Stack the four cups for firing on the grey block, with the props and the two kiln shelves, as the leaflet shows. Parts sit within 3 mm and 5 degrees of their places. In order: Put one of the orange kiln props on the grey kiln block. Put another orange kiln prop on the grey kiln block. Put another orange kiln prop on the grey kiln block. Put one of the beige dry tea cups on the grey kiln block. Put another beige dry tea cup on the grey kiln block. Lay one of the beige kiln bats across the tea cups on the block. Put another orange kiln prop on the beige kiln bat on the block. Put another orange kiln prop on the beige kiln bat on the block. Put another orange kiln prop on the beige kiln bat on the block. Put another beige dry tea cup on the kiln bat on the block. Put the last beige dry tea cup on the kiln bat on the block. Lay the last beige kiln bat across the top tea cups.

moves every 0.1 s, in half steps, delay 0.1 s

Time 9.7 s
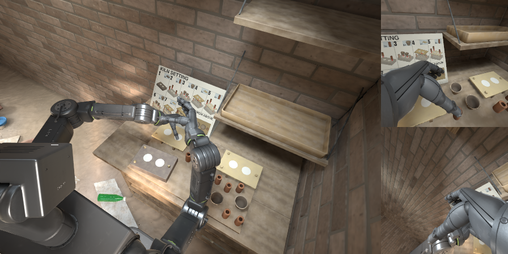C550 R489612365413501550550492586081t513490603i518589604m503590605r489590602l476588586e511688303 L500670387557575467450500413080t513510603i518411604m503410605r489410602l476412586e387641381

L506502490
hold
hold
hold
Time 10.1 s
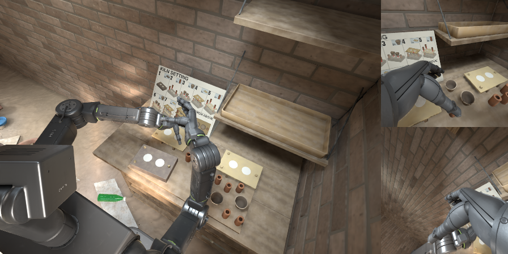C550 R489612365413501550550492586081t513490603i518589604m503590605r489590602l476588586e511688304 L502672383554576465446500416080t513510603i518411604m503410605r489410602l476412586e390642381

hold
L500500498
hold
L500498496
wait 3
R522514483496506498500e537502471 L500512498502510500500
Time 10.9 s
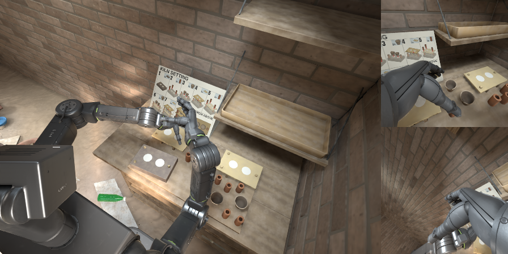C550 R489612365413501550550492586081t513490603i518589604m503590605r489590602l476588586e511688304 L502672383554576465446500416080t513510603i518411604m503410605r489410602l476412586e390642381

R545528469490512494500t500502501i500498501m500497500r500497500l500498501e575506440 L502526498500518500500
R571544452484520492500t500505501i500495501m500495500r500495500l500497502e608504401 L506540500500528500500
R585554444480524490500t500504501m500495500r500495500e619496375 L508548500498534500500t500498501i500502501m500503500r500503500l500502501
R591558442478526491500t500506500i500495500m500495500r500495500e616484353 L506552500500538500500t500492501i500508501m500508500r500508500l500506503
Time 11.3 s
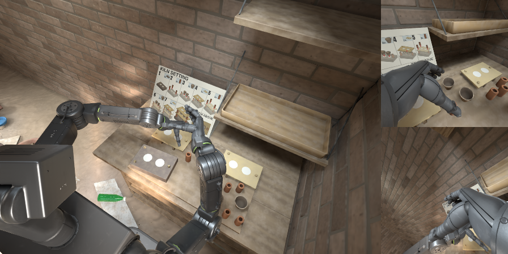C550 R500619359420508559559497581079t513494604i518584605m503585605r490585602l476585587e528689289 L503679383548576457434499425080t513510603i518411604m503411605r489411602l476413586e391644381

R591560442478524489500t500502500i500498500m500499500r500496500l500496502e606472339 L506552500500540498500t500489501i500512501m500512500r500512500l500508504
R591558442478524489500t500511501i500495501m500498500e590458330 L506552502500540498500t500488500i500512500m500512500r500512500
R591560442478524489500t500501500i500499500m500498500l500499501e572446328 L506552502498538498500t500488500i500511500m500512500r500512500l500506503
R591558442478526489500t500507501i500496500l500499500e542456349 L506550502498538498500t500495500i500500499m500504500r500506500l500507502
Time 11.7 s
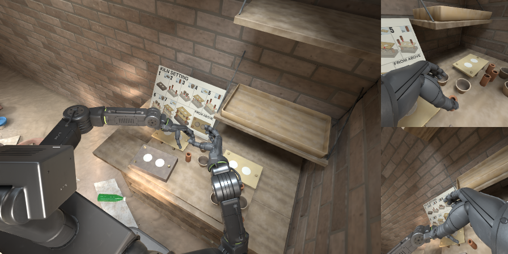C550 R515629350429520568569502572069t513500605i518580606m503583605r490582602l476582589e542685267 L504687383538576447419499441061t513498604i518425605m503424605r490423602l476420590e393648381

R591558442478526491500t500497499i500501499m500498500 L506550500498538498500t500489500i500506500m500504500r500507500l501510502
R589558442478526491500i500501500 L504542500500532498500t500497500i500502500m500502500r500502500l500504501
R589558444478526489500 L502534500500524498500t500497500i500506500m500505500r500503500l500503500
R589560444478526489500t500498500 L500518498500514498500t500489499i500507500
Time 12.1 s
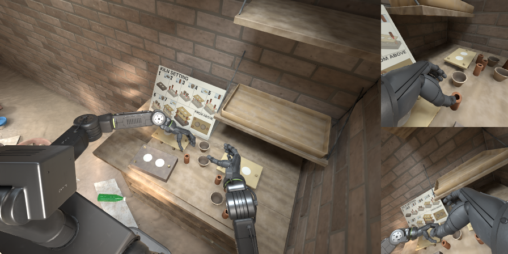C550 R532640340442533575580507559069t513499604i518581605m503581605r490581602l477579590e546679242 L505696383526575439409499460047t513489605i518430605m503429605r490430602l477428592e400658378

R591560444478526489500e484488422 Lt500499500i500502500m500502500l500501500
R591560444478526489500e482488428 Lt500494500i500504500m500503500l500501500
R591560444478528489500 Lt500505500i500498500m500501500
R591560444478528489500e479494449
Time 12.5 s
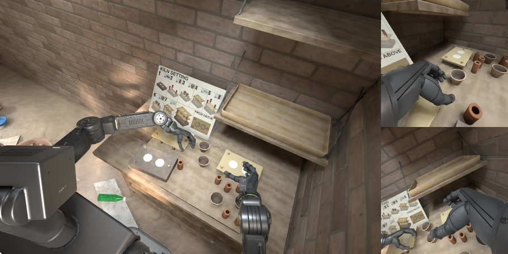C550 R549652330457547577589508545070t513498604i518581606m503581605r490581602l477579590e543678228 L505697383524574438407500464038t513484604i518434605m503433605r490431602l477430592e402660377

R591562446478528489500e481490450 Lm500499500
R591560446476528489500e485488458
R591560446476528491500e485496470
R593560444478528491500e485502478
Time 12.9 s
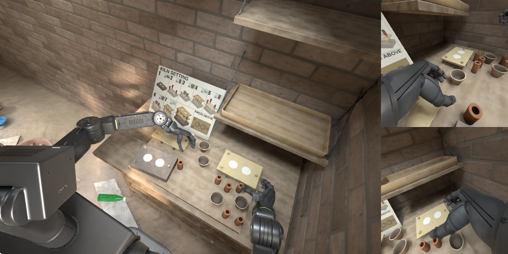C550 R566663320473560576596507529070t513498604i518581606m503581605r490581602l477579590e539677219 L505697383524574438407500464043t513489604i518432605m503432605r490431602l477431592e402660377

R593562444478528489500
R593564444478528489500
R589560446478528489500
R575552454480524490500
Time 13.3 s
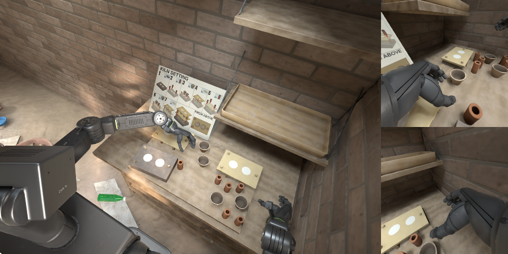C550 R584674311489570570599503512070t513498604i518581606m503581605r490581602l477579590e537677216 L505697383524574438407500464043t513489604i518432605m503432605r490431602l477431592e402660377

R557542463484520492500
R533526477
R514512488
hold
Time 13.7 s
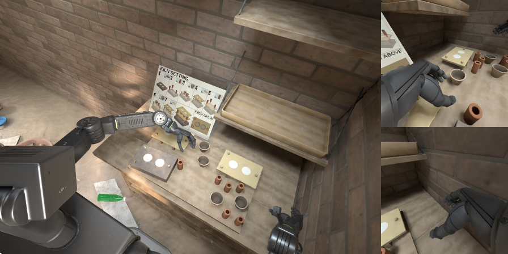C550 R594681305499576565600500502070t513498604i518581606m503581605r490581602l477579590e536678215 L505697383524574438407500464043t513489604i518432605m503432605r490431602l477431592e402660377

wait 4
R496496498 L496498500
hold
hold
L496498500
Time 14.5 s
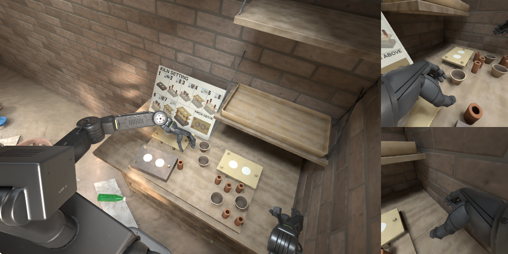C550 R594681305499576564600500501070t513498604i518581606m503581605r490581602l477579590e536678215 L505697383524574438407500464043t513489604i518432605m503432605r490431602l477431592e402660377

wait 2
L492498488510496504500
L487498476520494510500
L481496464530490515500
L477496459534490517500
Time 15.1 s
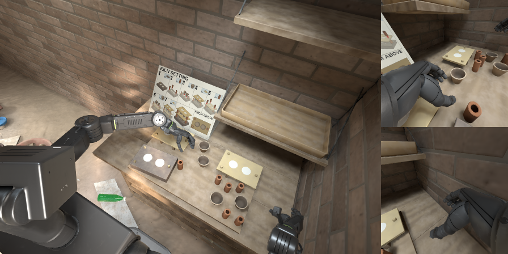C550 R594681305499576564600500501070t513498604i518581606m503581605r490581602l477579590e536678215 L504697382523578442408500462044t513489604i518432605m503432605r490431602l477431592e400658378

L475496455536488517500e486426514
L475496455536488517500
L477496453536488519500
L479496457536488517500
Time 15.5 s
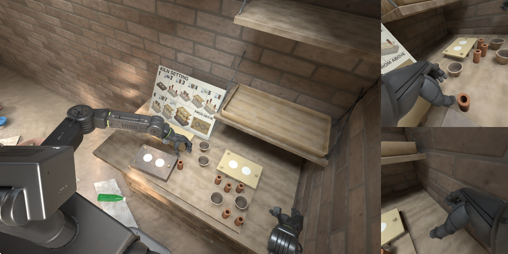C550 R594681304499576564600500501070t513498604i518581606m503581605r490581602l477579590e536678215 L500698374517592465411499454044t513489604i518432605m503432605r490431602l477431592e397644381

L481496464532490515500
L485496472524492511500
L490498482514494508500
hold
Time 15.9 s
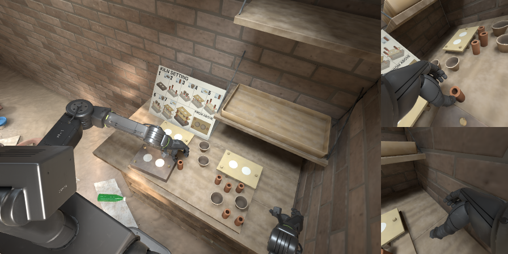C550 R594681304499576564600500501070t513498604i518581606m503581605r490581602l477579590e536678215 L497697369510598483414500449044t513489604i518432605m503432605r490431602l477431592e399641381

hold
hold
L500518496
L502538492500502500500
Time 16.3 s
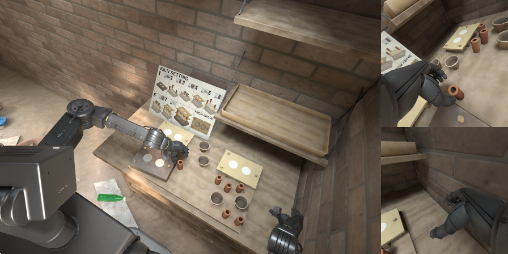C550 R594681305499576564600500501070t513498604i518581606m503581605r490581602l477579590e536678215 L496697368509599485415500448044t513489604i518432605m503432605r490431602l477431592e400640381

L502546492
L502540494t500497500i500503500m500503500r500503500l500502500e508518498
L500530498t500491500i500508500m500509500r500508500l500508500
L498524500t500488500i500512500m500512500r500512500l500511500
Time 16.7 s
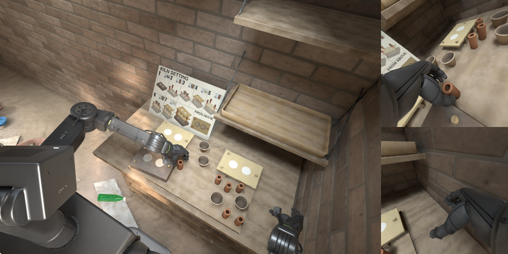C550 R594681305499576564600500501070t513498604i518581606m503581605r490581602l477579590e536678215 L497704367509599485414500448043t513488604i518433605m503433605r490432602l477431592e401644380

L498514498t500498500i500501500m500501500r500506500l500506500
L498506498t500493499i500503499m500501499r500506500l500505500
Lt500498500i500504500m500504500
Lt500497500i500505500m500505500l500503500
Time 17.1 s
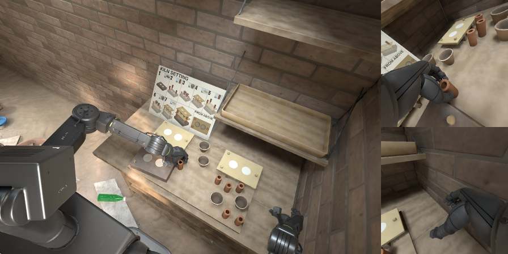C550 R594681305499576564600500501070t513498604i518581606m503581605r490581602l477579590e536678215 L497708367509599485414500448028t513480604i518440605m503439605r490442602l477440592e402646380

Lt500502500i500504500m500504500
Lt500496499i500499499m500499499r500502500l500502500
Lt501491498i500501499
L496494500t501486497i500502499m500500499
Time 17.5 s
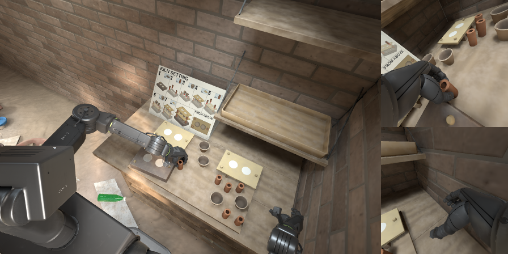C550 R594681305499576564600500501070t513498604i518581606m503581605r490581602l477579590e536678215 L497708367509599485414500448023t513480604i518444605m503444605r490445602l477443592e402646380

L496466500500498500500t501489497i500505499m500502499
L498432500500496500500t500491498i500507499m500505499r500501500l500501500
L498398498502490500500
L496380498502482502500r500501500l500501500e504432500
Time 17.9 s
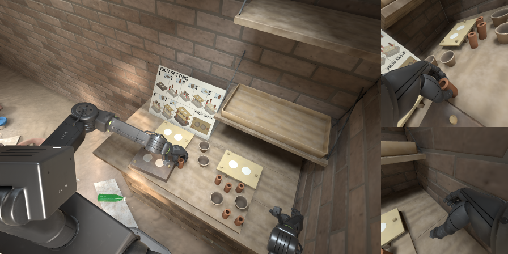C550 R594681305499576564600500501070t513498604i518581606m503581605r490581602l477579590e536678215 L497703367509599485415500447020t513475604i518442605m503441605r490446602l477445592e401643380

L494370500502478502500t500489497i499507498m500506499r500502500l500502500e500420498
L486370504504476502500
L464388515504476502500t501488497
L437416528504476502500
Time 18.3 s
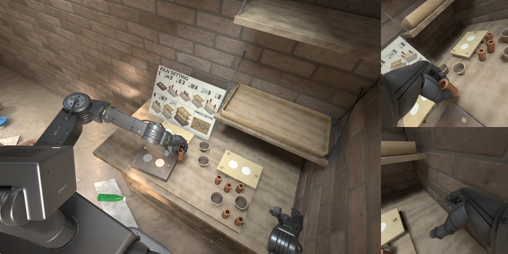C550 R594681304499576564600500501070t513498604i518581606m503581605r490581602l477579590e536678215 L496681367510599488422500438020t513476604i518444605m503443605r490448602l477447592e401630380

L409458542502474502500
L391496551502474504500e406494500
R496498500 L383522555502474504500e398506497
L383536555502474504500
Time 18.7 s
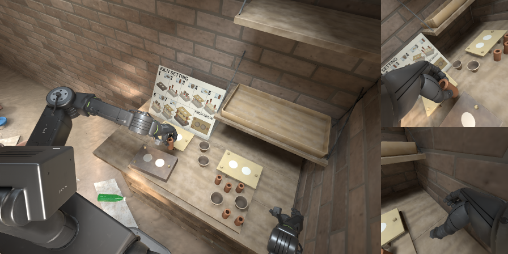C550 R594681305499576564600500501070t513498604i518581606m503581605r490581602l477579590e536678215 L483671374511599492433501426020t513476604i518444605m503443606r490449602l477447592e388625380

L385542555504474502500
L387548553504474504500
L395560549502478504500
L411570542502482504500
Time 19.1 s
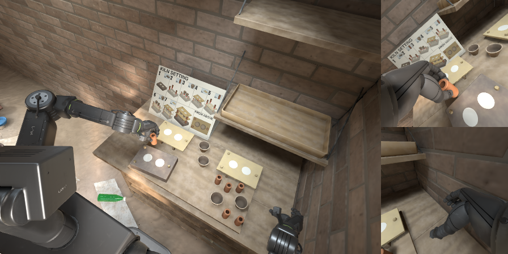C550 R594681305499576564600500501070t513498604i518581606m503581605r490581602l477579590e536678215 L463678384511599495445502416020t513476604i518444605m503443606r490449602l477447592e370630378

L443574525e458532487
L470568513e484524494
L490544502
hold
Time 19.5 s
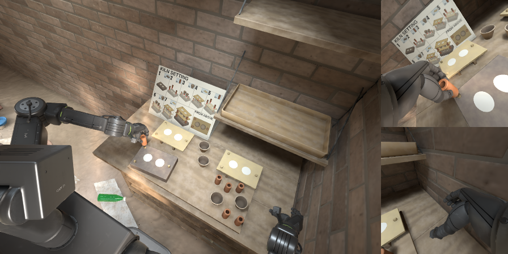C550 R594681305499576564600500501070t513498604i518581606m503581605r490581602l477579590e535677215 L451691389509600497452502412019t513476604i518444605m503443606r490449602l477447592e360635375

L498504498t499489497m501505498
L498500498
hold
hold
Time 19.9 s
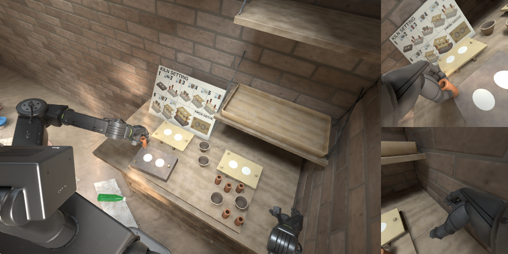C550 R594681305499576564600500501070t513498604i518581606m503581605r490581602l477579590e536678215 L451694389509600497452502412020t512476604i518444605m503443605r490449602l477447592e360637375

L498506496
L498514494
L498520494
L498520496
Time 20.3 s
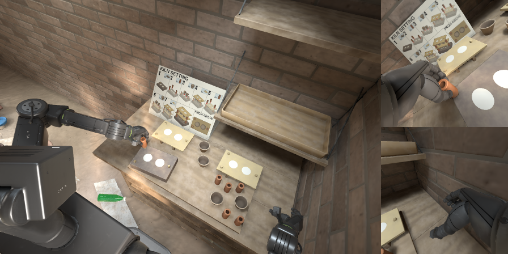C550 R594681305499576564600500501070t513498604i518581606m503581605r490581602l477579590e536678215 L451695389509600497452502412020t512476604i518444605m503443605r490449602l477447592e360637375

L498514498
hold
hold
Lt501488497
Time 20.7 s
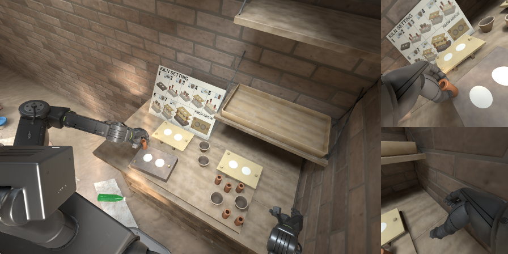C550 R594681305499576564600500501070t513498604i518581606m503581605r490581602l477579590e536678215 L451698389509600497452502412020t512476604i518444605m503443605r490449602l477447592e361639375

hold
Lt501491498i500505499m500504499
Lt500497500i500502500m500501500
Lt500501500i500499500m500499500r500499500l500499500
L498498498t500501500i500499500m500499500r500498500l500498500
Lt500502500i500498500m500498500r500497500l500497500
L498498500t500502500i500498500m500497500r500497500l500497500
L502498498500500498500t500507500i500494500m500495500r500493500l500493500
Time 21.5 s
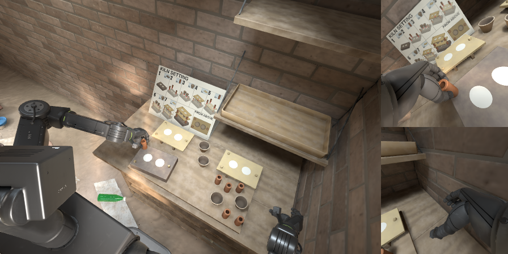C550 R594681305499576564600500501070t513498604i518581606m503581605r490581602l477579590e536678215 L451698389509600497452502412024t512478605i518442605m503441606r490446602l477445592e361639375

L526498487498496492500t500509500i500492500m500494500r500488500l500489500
L553498473496494486500t500502500i500499500m500501500r500494500l500494500
L583498460494490480500t500505500i500497500m500497500r500493500l500493500e571512524
Re504494498 L601500451491488478500t500504500i500497500m500496500r500495500l500495500
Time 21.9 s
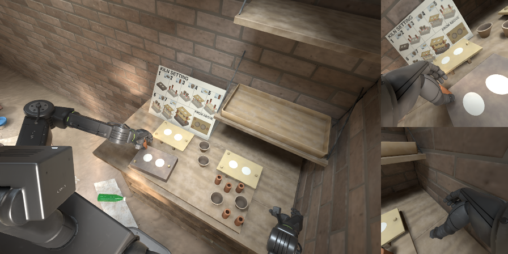C550 R594681305499577564600500501070t513498604i518581606m503581605r490581602l477579590e536678215 L457697386514599496454503411035t512484605i518436605m503437606r490437602l477436592e364640377

L611498447491488476500
L613498445491488474500
L611498445491488472500
L611498445491486472500
